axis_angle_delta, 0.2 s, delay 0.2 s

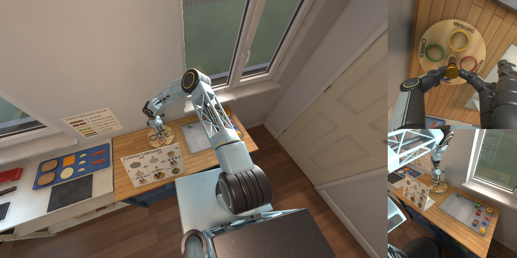R 744 339 157, 0 0 -100, -92 -40 0, 26, tips 0 -27 176, 30 107 171, 0 23 177, -30 106 171. Base. Camera 10 185 1168, 54 -13 -83, -24 -97 0

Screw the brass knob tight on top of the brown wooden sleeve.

position: 0.0 0.0 0.1; rotation: -0.01 0.00 -1.00 46.3; gripper: 1.1; thumb: 0.0 1.7 -0.6; index: 0.0 -0.8 0.5; middle: 0.0 -2.1 -0.8; ring: 0.0 -0.4 0.2
base: 0.0 0.0 0.0
